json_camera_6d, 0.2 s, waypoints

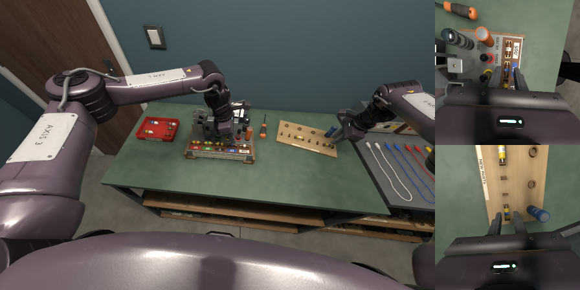R 556 -28 689, -8 44 89, 35 -83 44, 25. L 68 -33 622, 34 59 73, -10 80 -60, 27. Base. Camera 610, 0 -60 -80
{"right": {"position": [0.556, -0.028, 0.689], "rotation": [-0.932, -0.352, 0.086, 0.352, -0.827, 0.439], "gripper": 0.025}, "left": {"position": [0.068, -0.033, 0.622], "rotation": [0.934, -0.134, -0.331, -0.097, 0.798, -0.596], "gripper": 0.027}, "base": [0.000, 0.000, 0.000]}

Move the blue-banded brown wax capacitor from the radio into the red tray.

{"right": {"position": [0.567, -0.033, 0.692], "rotation": [-0.932, -0.351, 0.091, 0.354, -0.828, 0.434], "gripper": 0.025}, "left": {"position": [0.067, -0.033, 0.622], "rotation": [0.932, -0.137, -0.335, -0.097, 0.798, -0.595], "gripper": 0.027}, "base": [0.000, 0.000, 0.000]}
